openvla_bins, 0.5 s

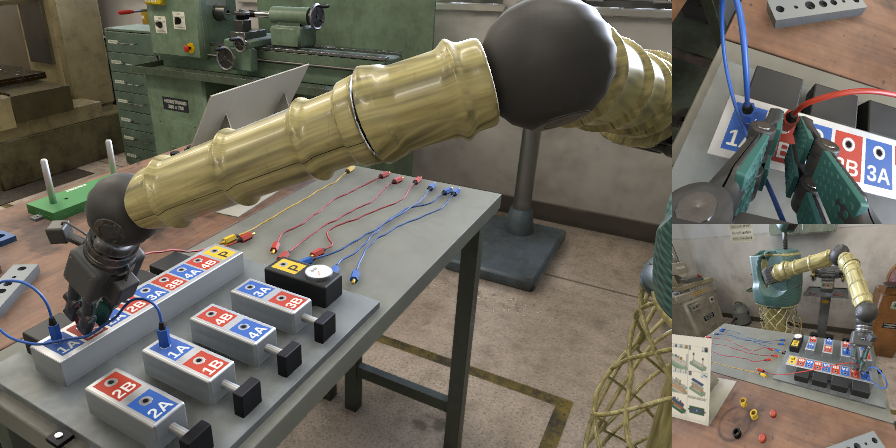R -355 126 826, -46 62 63, 54 -37 76, 14. Camera 548, -1 -91 -42

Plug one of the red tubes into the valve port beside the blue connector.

128 132 130 128 128 128 0
